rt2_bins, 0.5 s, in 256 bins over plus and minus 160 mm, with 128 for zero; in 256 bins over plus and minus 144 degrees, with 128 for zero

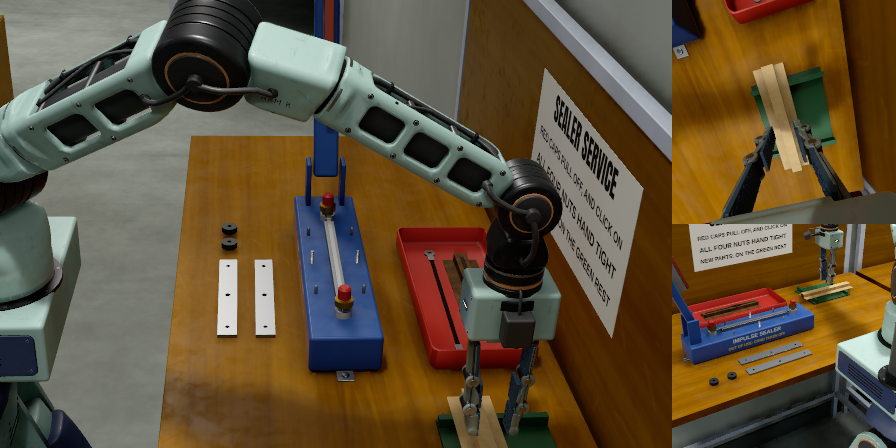R 613 -175 79, 0 0 -100, 100 0 0, 34. Base. Camera 324 -1057 806, 9 88 -47, 100 -9 4

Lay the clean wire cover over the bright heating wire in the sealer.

0 128 128 106 128 128 128 193 128 128 128
